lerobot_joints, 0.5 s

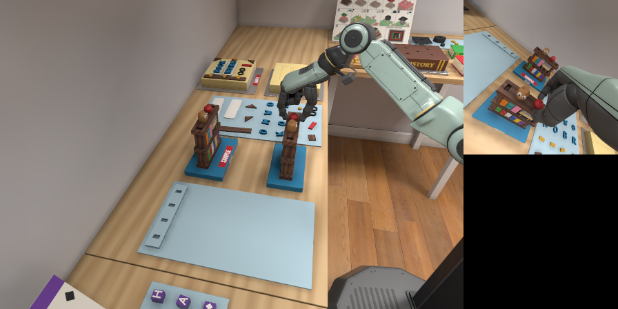R joints 43 3 115 20 -85 -30, 484 -265 192, 2 -2 -100, 99 -16 2, 15, tips 19 31 149, 21 79 150, 8 53 77, -13 50 68. Torso joints 830. Camera 582 487 690, 9 -75 -66, -100 -9 -3
{"j1.pos": 43.4, "j2.pos": 3.1, "j3.pos": 115.3, "j4.pos": 19.9, "j5.pos": -85.0, "j6.pos": -30.4, "grip.pos": 13, "thumb_x.pos": 19.4, "thumb_y.pos": 31.4, "thumb_z.pos": 148.6, "index_x.pos": 21.0, "index_y.pos": 79.0, "index_z.pos": 150.1, "middle_x.pos": 8.4, "middle_y.pos": 52.9, "middle_z.pos": 77.0, "ring_x.pos": -13.4, "ring_y.pos": 50.3, "ring_z.pos": 67.7, "t1.pos": 830.0}

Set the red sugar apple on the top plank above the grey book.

{"j1.pos": 41.7, "j2.pos": 5.5, "j3.pos": 121.4, "j4.pos": 18.9, "j5.pos": -92.6, "j6.pos": -26.3, "grip.pos": 18, "thumb_x.pos": 19.5, "thumb_y.pos": 28.1, "thumb_z.pos": 148.6, "index_x.pos": 20.1, "index_y.pos": 83.1, "index_z.pos": 150.1, "middle_x.pos": 7.5, "middle_y.pos": 52.2, "middle_z.pos": 87.1, "ring_x.pos": -13.3, "ring_y.pos": 48.4, "ring_z.pos": 79.2, "t1.pos": 830.0}
